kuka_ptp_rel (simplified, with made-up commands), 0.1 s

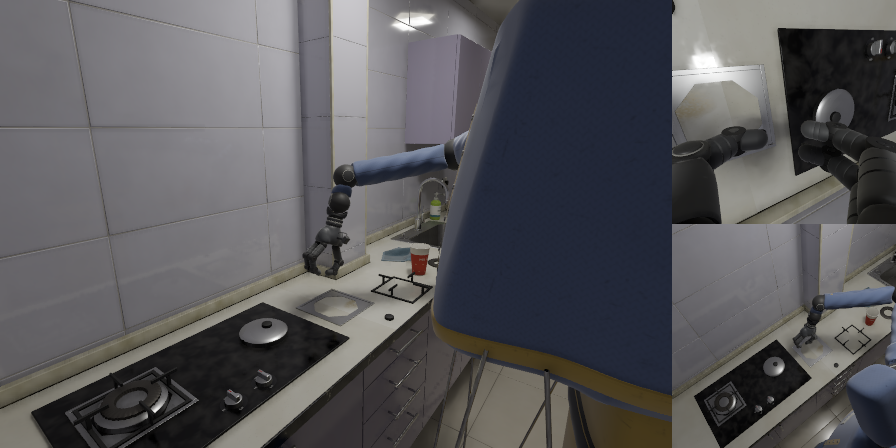R joints 63 71 -77 111 -64 -1 59, 656 -391 150, 11 35 -93, 36 86 36, 37, tips 0 -31 159, 15 29 160, -15 29 160. Torso joints 906. Base. Camera 72 656 637, 43 -87 -25, -90 -44 -1

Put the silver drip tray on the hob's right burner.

PTP_REL {A1 1.46, A2 -0.94, A3 -2.34, A4 -0.30, A5 -0.01, A6 -0.45, A7 0.61}
GRIP(37.3)
